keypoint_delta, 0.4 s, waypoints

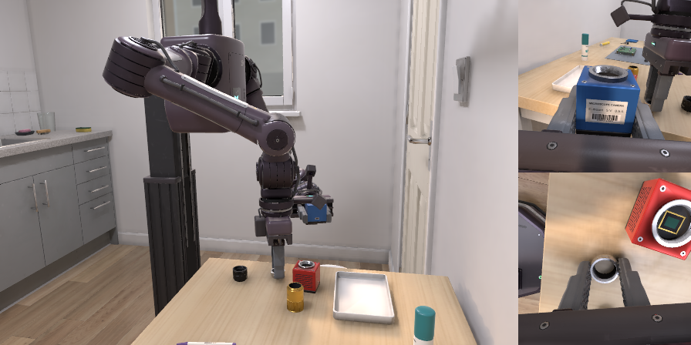R 29 369 795, 0 100 1, 7 1 -100, 29. L 128 304 928, 3 0 -100, -100 0 -3, 45. Camera 1187, -1 20 98, 100 3 0

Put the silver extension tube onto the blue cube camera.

R500470502502500468499499525 L500500500510499500490499500
